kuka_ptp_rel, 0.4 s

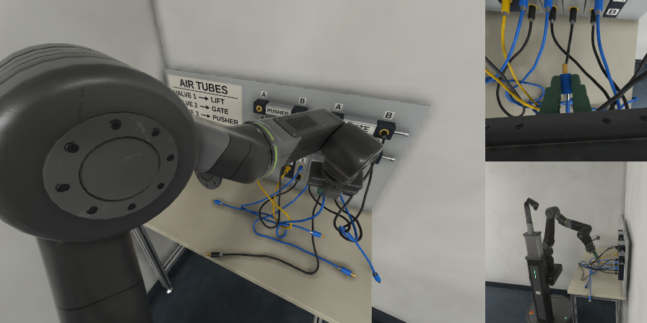R joints 110 27 75 16 55 -36, -148 -542 1010, 8 -46 -89, -99 -17 -1, 13. Torso joints 361. Base. Head -63 37. Camera -132 -80 1417, 36 -71 -60, -89 -45 0

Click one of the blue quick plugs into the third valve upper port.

PTP_REL {A1 -4.23, A2 9.70, A3 -6.60, A4 -6.15, A5 -6.28, A6 13.91}
GRIP(0.0)
